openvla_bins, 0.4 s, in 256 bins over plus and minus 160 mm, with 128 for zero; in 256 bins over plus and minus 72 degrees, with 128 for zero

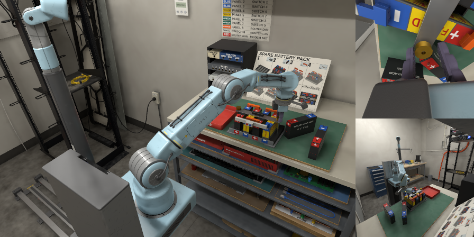R 487 3 1211, 9 84 54, 13 -55 83, 36. Base. Camera 836, -9 -84 -54

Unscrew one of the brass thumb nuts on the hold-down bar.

122 128 128 133 170 155 127 128 128 128
